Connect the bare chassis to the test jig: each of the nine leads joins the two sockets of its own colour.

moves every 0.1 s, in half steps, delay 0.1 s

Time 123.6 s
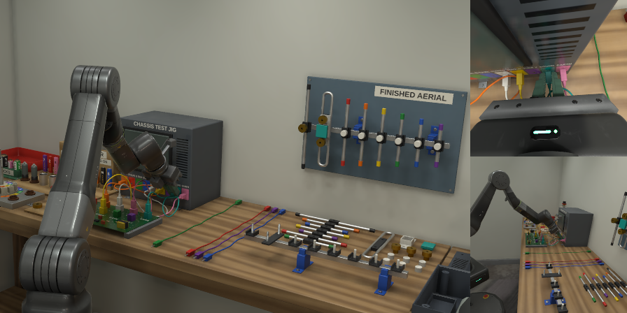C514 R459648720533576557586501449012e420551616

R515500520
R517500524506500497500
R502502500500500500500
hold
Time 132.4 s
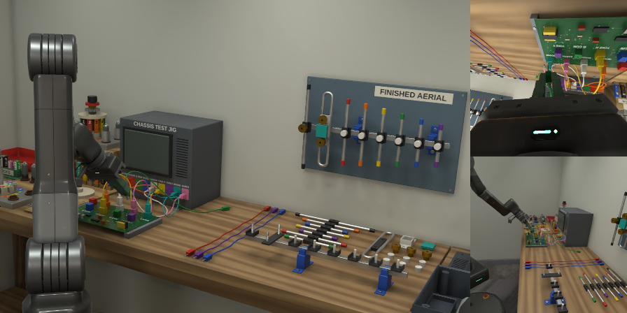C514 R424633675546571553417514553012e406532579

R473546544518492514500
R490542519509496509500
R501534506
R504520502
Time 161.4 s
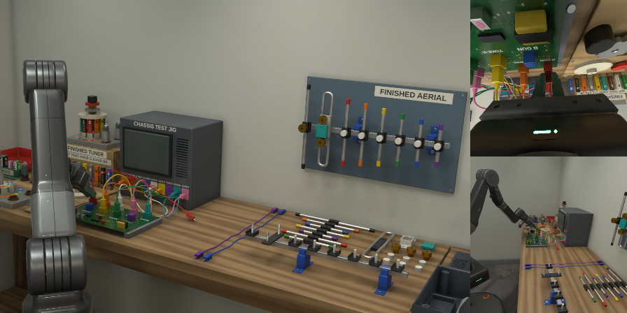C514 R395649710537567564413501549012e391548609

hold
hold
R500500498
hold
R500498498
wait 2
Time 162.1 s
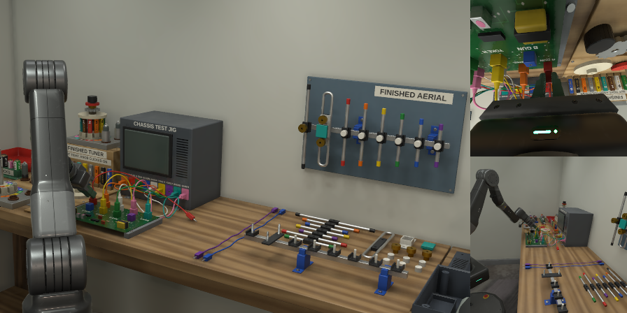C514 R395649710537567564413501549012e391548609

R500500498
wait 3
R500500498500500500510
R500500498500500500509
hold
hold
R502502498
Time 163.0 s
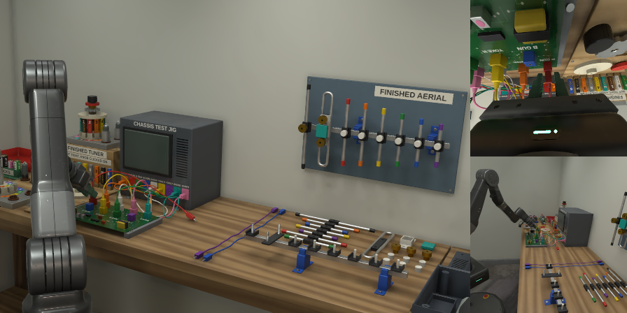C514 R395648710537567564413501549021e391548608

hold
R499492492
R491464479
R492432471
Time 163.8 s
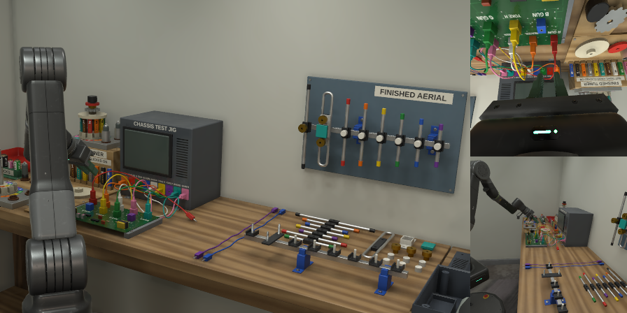C514 R400624705540568561412511546021e396538593

R584456494454476451500
R586482492441472447500
R586496492434470449500
R584502492430470456500
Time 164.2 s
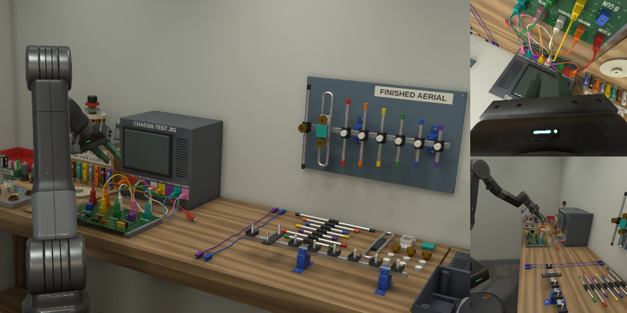C514 R415617704553572545416550520031e398539594

R583502490427470462500
R581502488424468469500
R579504489421466479500
R579504489420466487500
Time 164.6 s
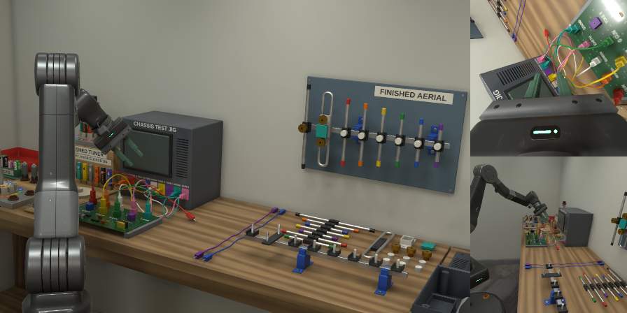C514 R435617701564575515434564461031e401545606

R579504491421466497500
R579510489420464505500
R583524488421462513500
R581546490432464518500
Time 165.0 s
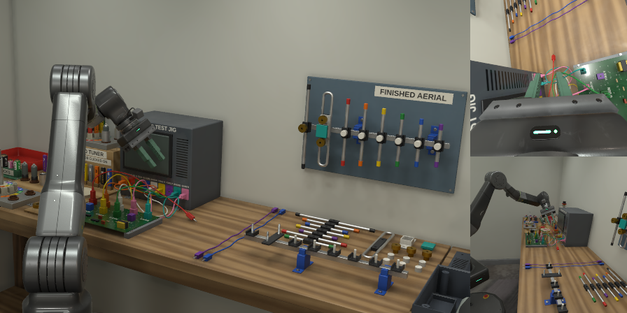C514 R450619699563577490448532421031e406551616

R572578493452474518500
R558602495473484511500
R540610497
R524598497498498500500
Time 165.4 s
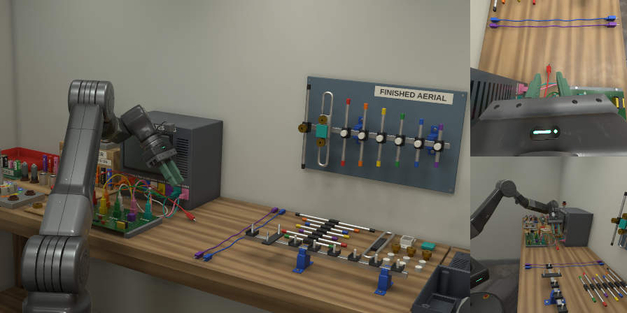C514 R465639698557578475461499408031e415563629

R510570499
R504542500
R502518498
hold
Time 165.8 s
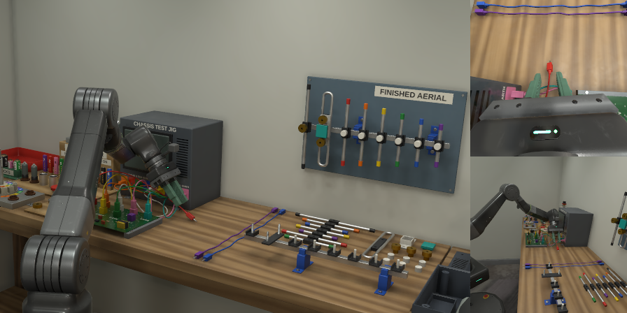C514 R467650699557578475461499408031e416566632

hold
hold
hold
R507502495508502515500
R513504490516506530500
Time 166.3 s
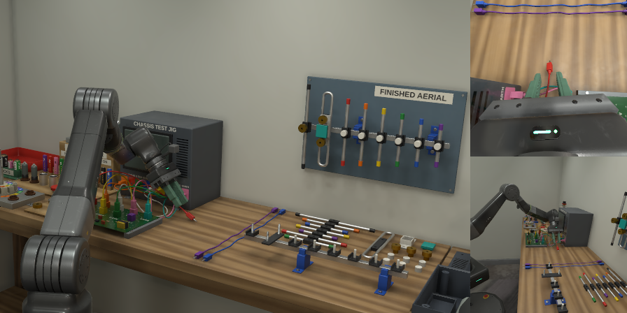C514 R467650698554581476460499408031e417565631

R519500488519508538500
R515502490519506538500
R515500490518506536500
R515500490516506534500
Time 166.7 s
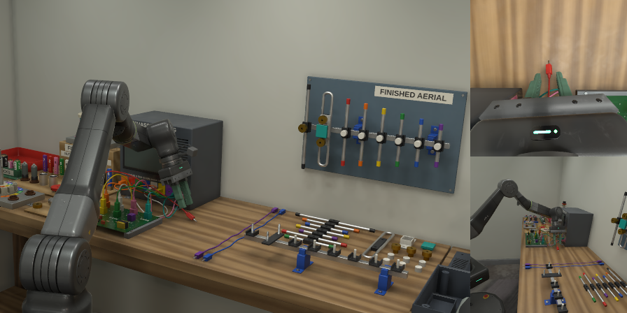C514 R471650696528595486456500410031e425559625

R509500495511504523500
hold
hold
hold
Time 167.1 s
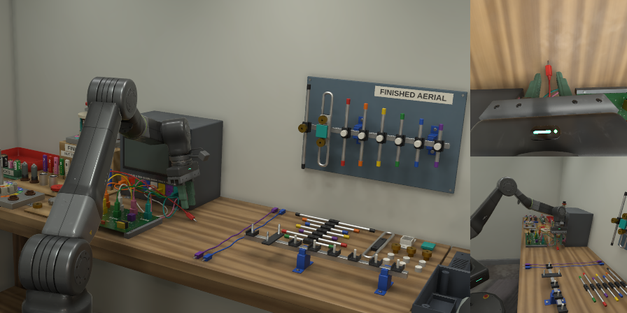C514 R472650696518598490454500411031e428558623

hold
hold
R502502496
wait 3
R505506495500500498491
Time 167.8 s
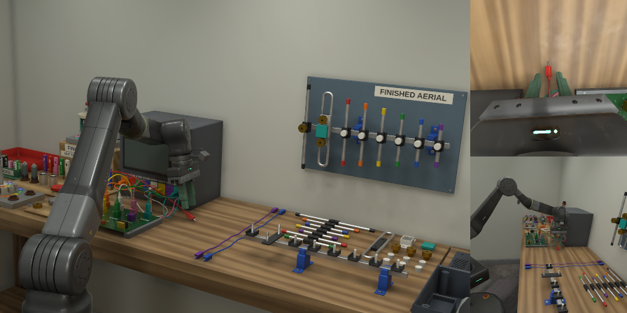C514 R472650695519598490454500411031e428558623

R509514491500500496500
R509526491
R507532493
R506526497
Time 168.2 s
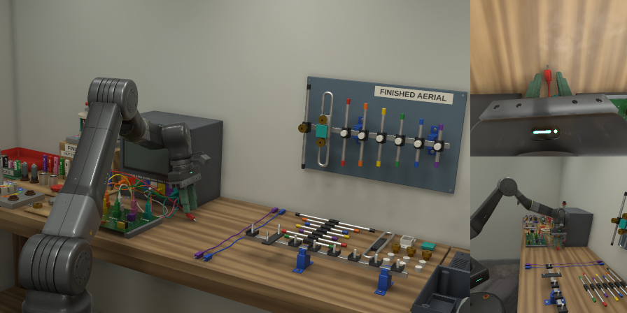C514 R474655694520597490454500411022e429559624

R502516498
hold
R500502498500500500478
hold
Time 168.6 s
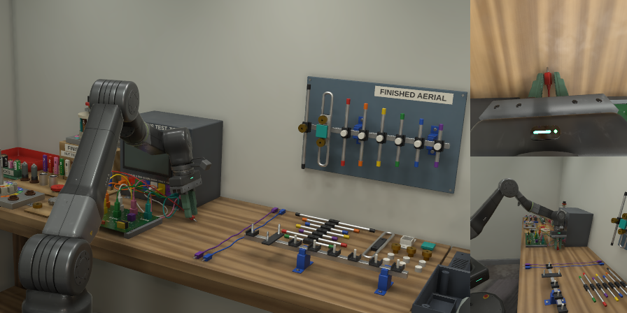C514 R474657694520597490454500411012e429560624

hold
hold
hold
hold
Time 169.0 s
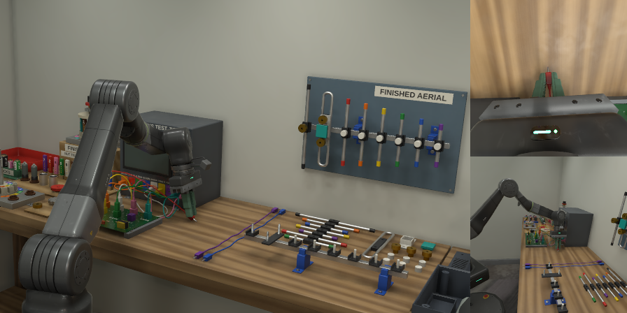C514 R474657694520597490454500411012e429560624

hold
R498472498503486496500
R494444501505470491500
R482432502508448485500
R473438507512430478500
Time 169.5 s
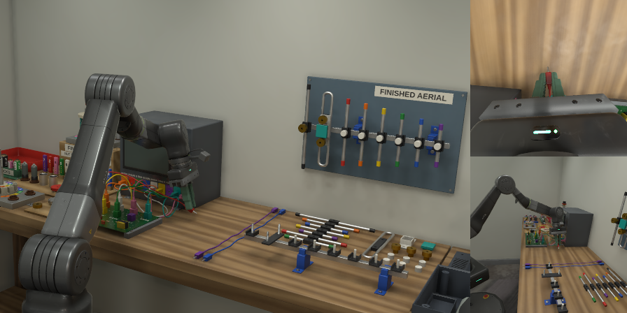C514 R473649694526597496468504405012e427556621

R465438510511420473500
R461438515511420471500
R454442522509420471500
R443446529508420469500
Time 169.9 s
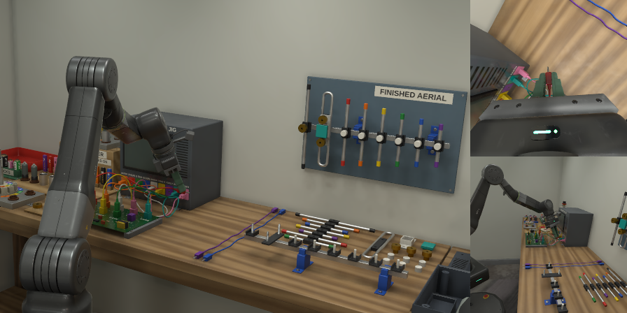C514 R464634698540588526535512407012e418543604

R425458545507426471500
R407472561505434473500
R396494575504450479500
R395510579505466487500
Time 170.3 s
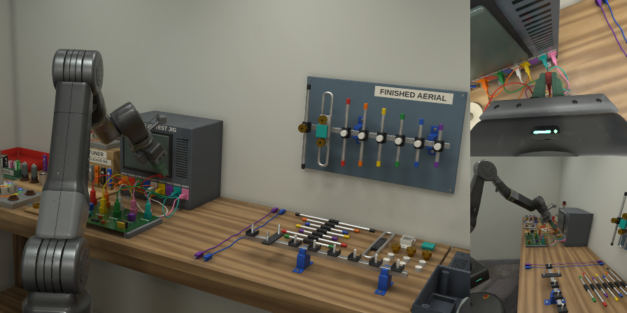C514 R445628711538579548576503435012e411541601

R395520581505476493500
R399524581505480493500
R405540578503484496500
R414556573504488498500
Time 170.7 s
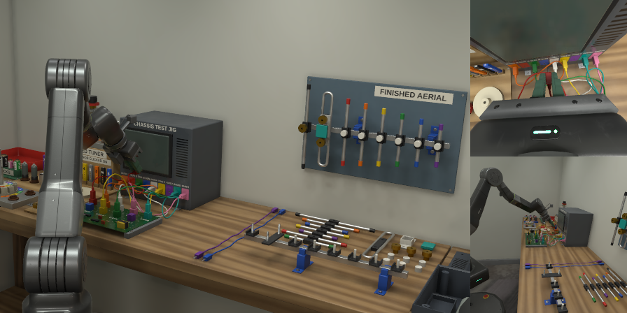C514 R423633728534575556585500448012e403549614

R444564557
R474564539502498500500
R497550525
R504532514
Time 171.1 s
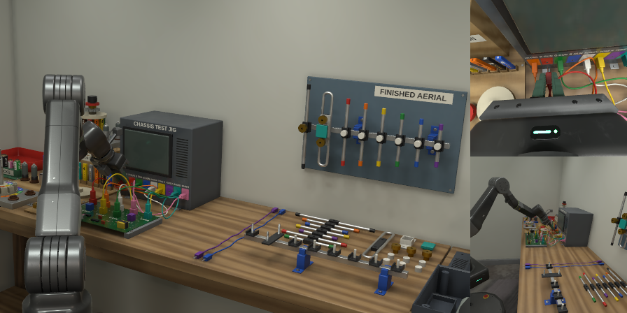C514 R415646738534575558587500450012e398559624

R507514505
hold
R502500498
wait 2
R502500500
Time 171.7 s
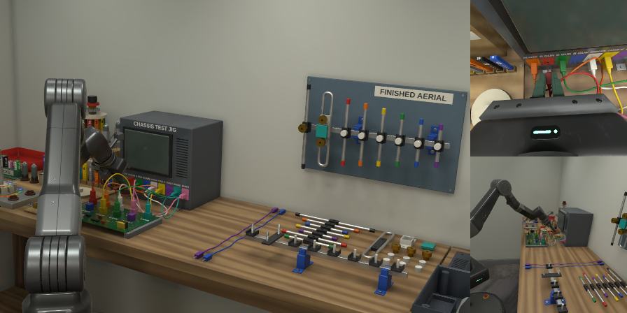C514 R416648739533574558587500450012e399560626

R504500503498500502500
R507500507496500502500
R507500509
R507500507
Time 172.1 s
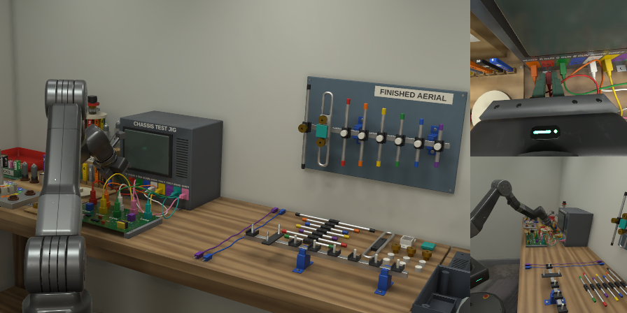C514 R417648741532576557587500450012e399561627

R507500507
R507500507
R507502509
R507502511
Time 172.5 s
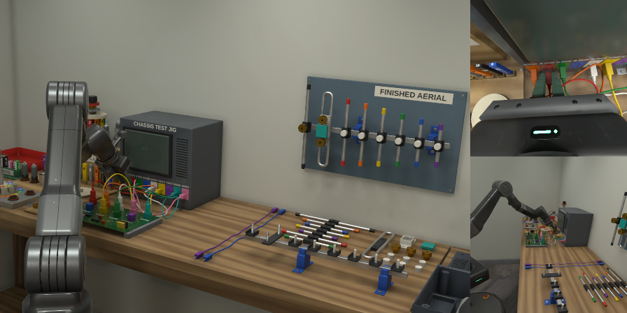C514 R418647742532576556587500450012e399562628

R508502513
R508502513
R510502515
R512502519504498498500
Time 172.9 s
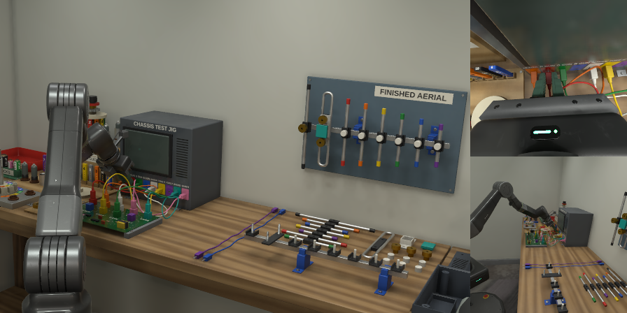C514 R418647743532577555587500450012e399564629

R515502522506498497500
R515500522508500497500
R515500524508500497500
R502502500500500500500
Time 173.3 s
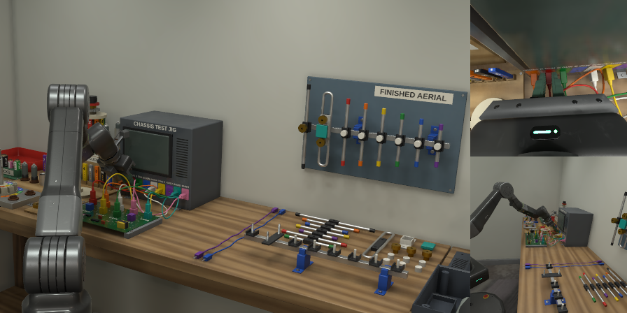C514 R419647744533576556587499450012e400564629

hold
R502502500502500500500
hold
hold
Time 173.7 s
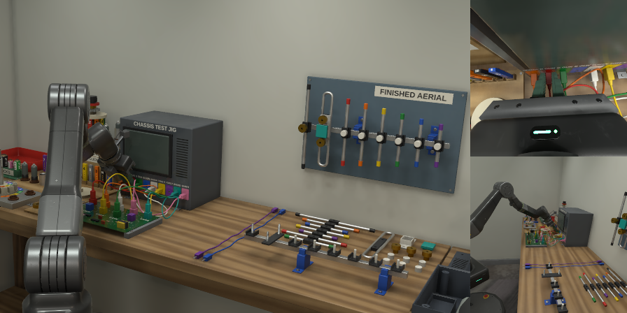C514 R419647744532576556587500450012e400564629

hold
R504502500502500500500
R502502498
hold
hold
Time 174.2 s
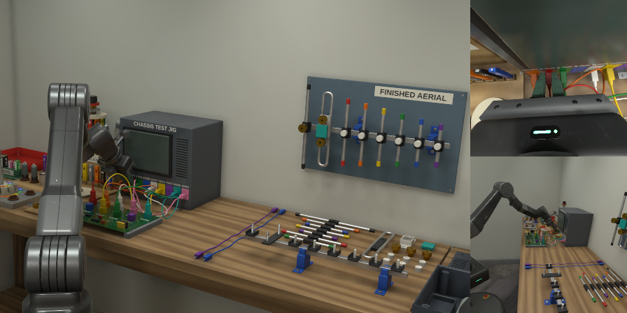C514 R419648744532576557587500450012e400564629

R502502498500500500510
R502500498500500500509
hold
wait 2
R500500498
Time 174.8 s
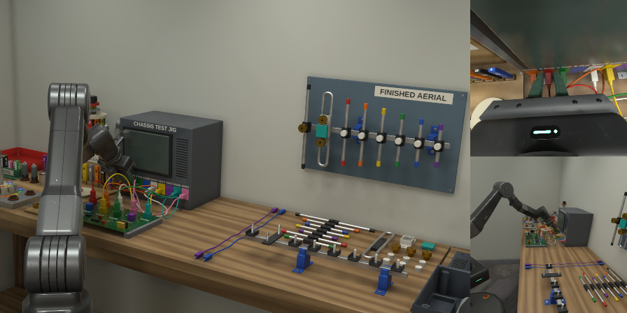C514 R419648744532576557587500450021e400563629

R497486490
R489462473
R492428463
R508402463500502498500
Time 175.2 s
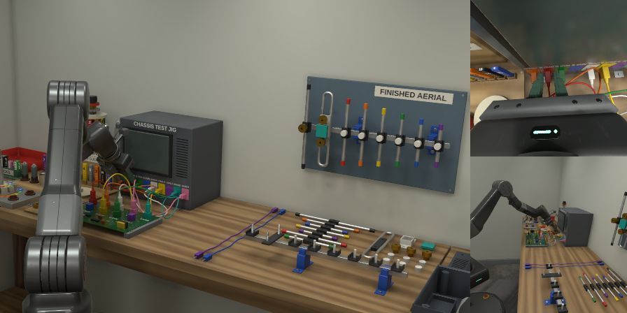C514 R418642740532576557587500451021e400558623

R527392456498510504500
R544402442497524512500
R560430426497542523500
R570466411496562531500
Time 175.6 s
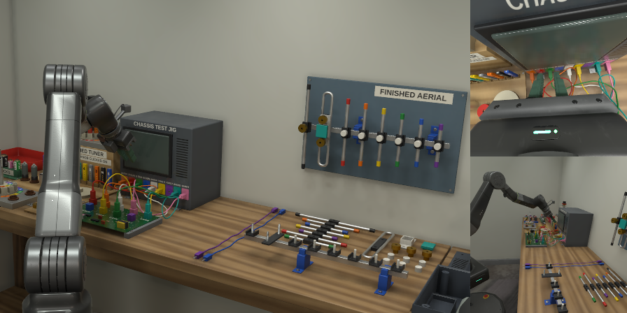C514 R423622732534577553582503443021e402549613

R577494400494576533500
R577508398494582533500
R575514400495584529500
R573514401495586525500
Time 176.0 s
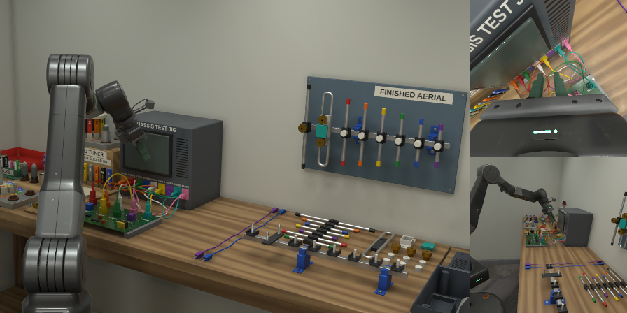C514 R440618709536588529534517408021e410542604

R571514401493586523500
R571512403492586521500
R569512403492588517500
R567512403490588513500
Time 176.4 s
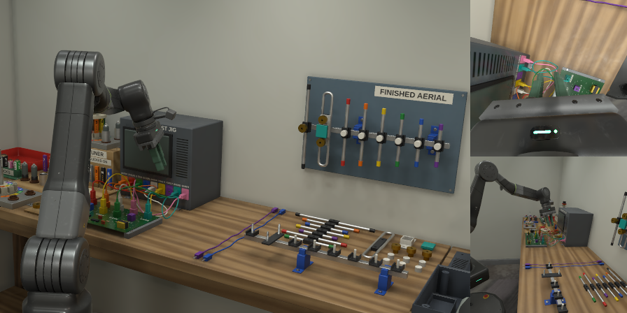C514 R455621689531595504470513405021e416541600

R565512406489588511500
R566510408487588510500
R564510408485586506500
R562510410484586504500
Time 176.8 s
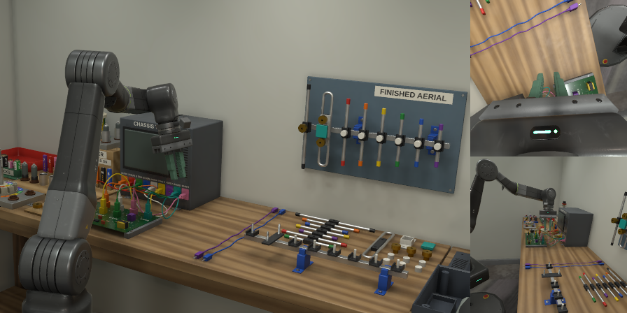C514 R467622671520596482423504436021e422541600

R560510412482586504500
R558508413480584502500
R558510413476582503500
R556516415472580503500
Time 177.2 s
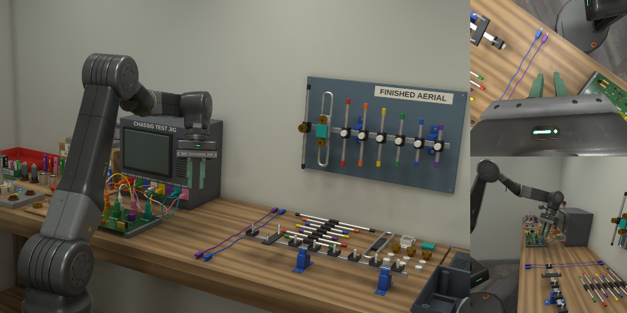C514 R481624650496592462400497502021e436543600

R555538419468570504500
R548564428464552506500
R536588443469532508500
R522600461475514509500
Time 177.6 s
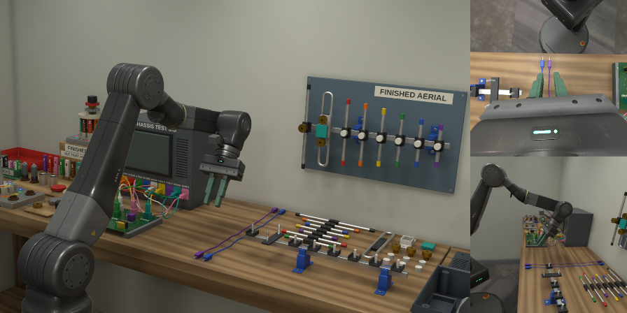C514 R492634634472581448412499547021e450552605

R511586476485502508500
R505562489
R502536496498500500500
hold
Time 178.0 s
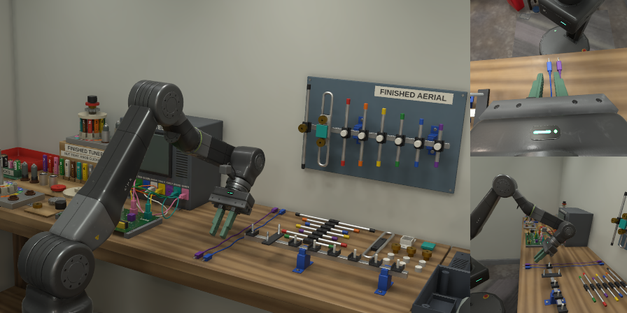C514 R495649630466574442413499550021e456558610

R500504500
hold
hold
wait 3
R498500500
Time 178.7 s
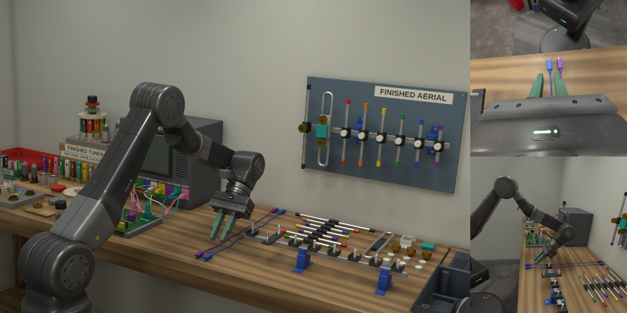C514 R495651630466574442413500550021e456559611

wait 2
R498502498
hold
R497504494
R485514476502498500500
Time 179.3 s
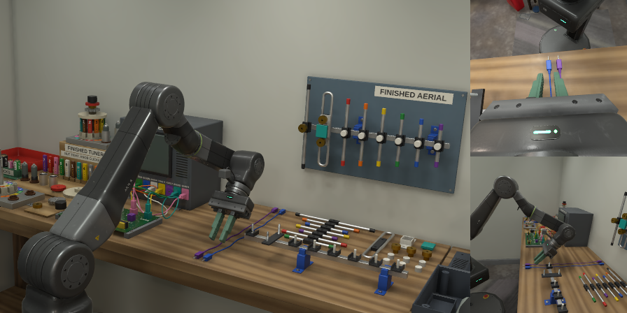C514 R494651630466574442413500550021e456559611

R472526455
R475532459
R485532474
R492522487
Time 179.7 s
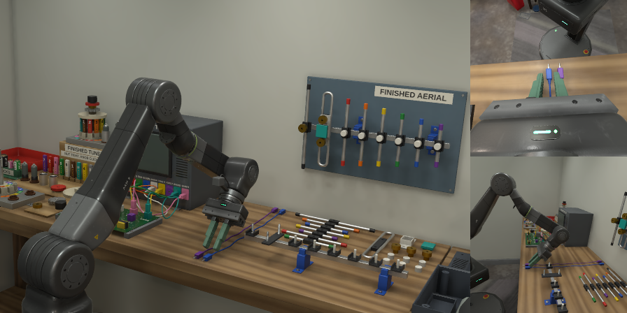C514 R490656623467574442413500549021e455556609

R495512493
R500506496
R500504498500500500479
R500502498
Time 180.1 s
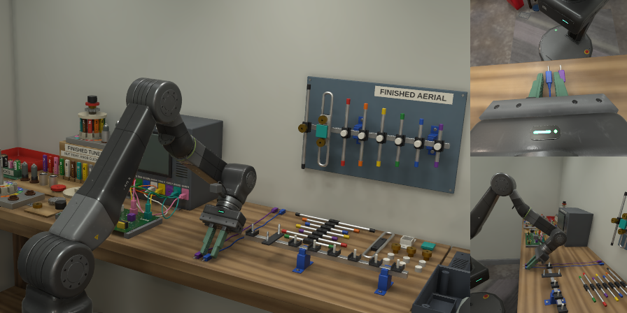C514 R489658621467574442413500549021e455556609

hold
hold
hold
hold
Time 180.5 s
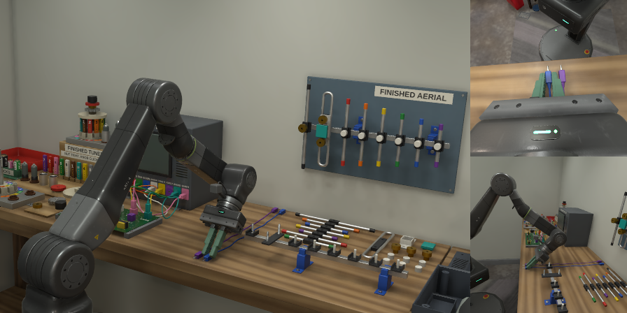C514 R489658621467574442413500549012e455556609

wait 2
R498468496502500498500
R495434495506500497500
R498402498515502492500
R502386504523502487500
